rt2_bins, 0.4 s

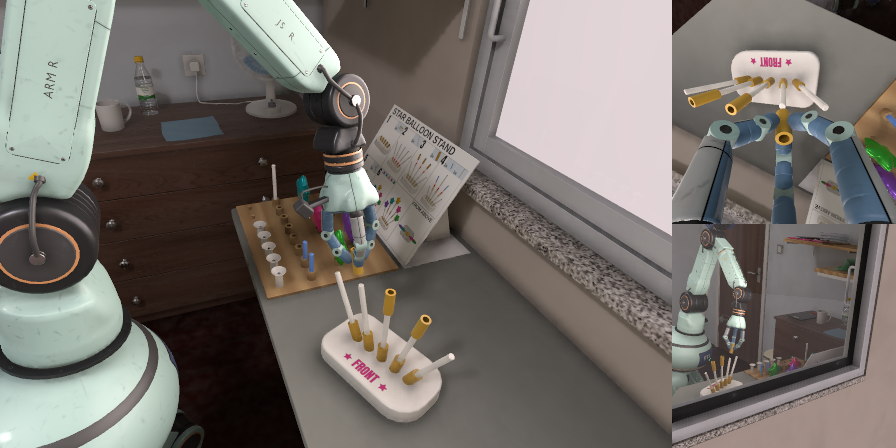R 315 -236 219, -5 -25 -97, 62 75 -23, 11, tips 0 -14 146, 11 6 146, -12 7 146. Base. Camera -148 -546 652, 66 51 -56, 62 -78 3

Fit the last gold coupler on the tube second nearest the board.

0 128 126 121 131 122 129 255 128 128 128 128 128 128 128 128 128 128 128 128
